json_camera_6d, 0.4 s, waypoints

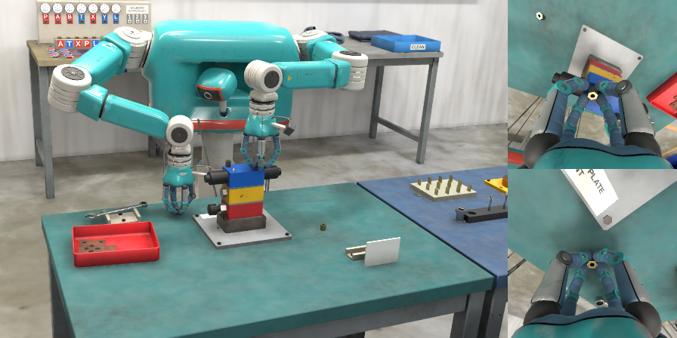R -198 105 1733, -6 94 34, -86 12 -49, 8, tips 0 -11 123, 10 0 123, 0 10 123, -11 0 123. L 15 -14 1607, -3 94 34, 3 35 -94, 18, tips 0 15 123, 16 0 123, 0 -16 122, -15 0 123. Base. Camera 707, 5 -94 -34
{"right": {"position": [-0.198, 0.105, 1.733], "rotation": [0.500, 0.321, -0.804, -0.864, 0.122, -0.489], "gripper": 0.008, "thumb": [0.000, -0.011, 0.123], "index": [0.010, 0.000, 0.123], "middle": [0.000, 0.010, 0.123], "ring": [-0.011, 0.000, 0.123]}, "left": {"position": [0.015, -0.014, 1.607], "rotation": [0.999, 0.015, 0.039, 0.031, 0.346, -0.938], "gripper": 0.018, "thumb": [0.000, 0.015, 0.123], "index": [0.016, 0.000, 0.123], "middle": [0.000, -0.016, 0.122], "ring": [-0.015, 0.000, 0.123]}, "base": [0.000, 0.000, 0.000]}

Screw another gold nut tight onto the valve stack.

{"right": {"position": [-0.198, 0.105, 1.733], "rotation": [0.500, 0.322, -0.804, -0.864, 0.121, -0.489], "gripper": 0.000, "thumb": [0.000, 0.002, 0.115], "index": [-0.008, 0.000, 0.111], "middle": [0.000, -0.009, 0.110], "ring": [0.008, 0.000, 0.111]}, "left": {"position": [0.015, -0.014, 1.607], "rotation": [0.530, -0.280, 0.800, 0.847, 0.205, -0.490], "gripper": 0.022, "thumb": [0.000, 0.018, 0.122], "index": [0.017, 0.000, 0.124], "middle": [0.000, -0.017, 0.122], "ring": [-0.018, 0.000, 0.124]}, "base": [0.000, 0.000, 0.000]}
